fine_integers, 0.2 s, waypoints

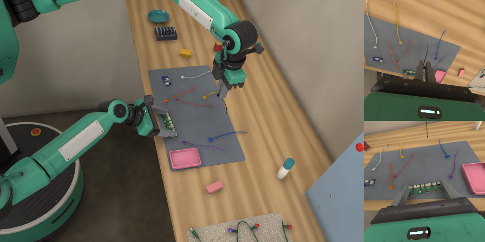R 613 292 16, 52 66 -54, 78 -62 0, 85. L 731 395 151, -1 -1 -100, 79 -62 0, 7. Camera 921 -278 870, -25 56 -79, 84 53 10
61273,29201,1598,-21936,-10608,-12067,8489,73092,39493,15147,28169,13719,-217,693

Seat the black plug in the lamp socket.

61373,29129,735,-22085,-10571,-11843,8482,73086,39459,15024,28121,13868,-303,444
